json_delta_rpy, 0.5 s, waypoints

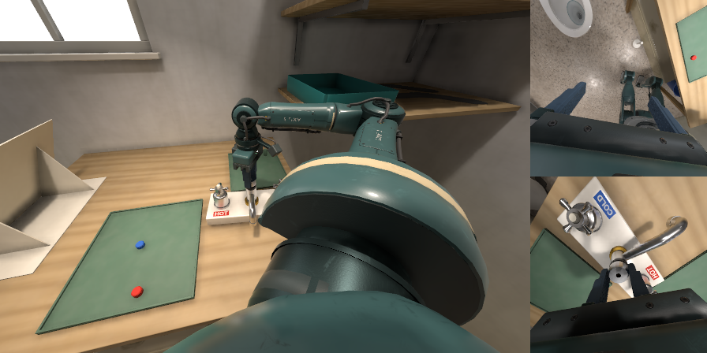R 325 -429 954, 0 0 -100, -19 98 0, 33. L 307 281 1163, 0 0 -100, 0 -100 0, 110. Base. Head -61 38. Camera 72 -75 1305, 39 -69 -61, -87 -49 0

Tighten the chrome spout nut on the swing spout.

{"right": {"position": {"x": -0.2, "y": 0.1, "z": 0.0}, "rotation": {"roll": 0.0, "pitch": 0.0, "yaw": -22.6}, "grip": 0.00}}
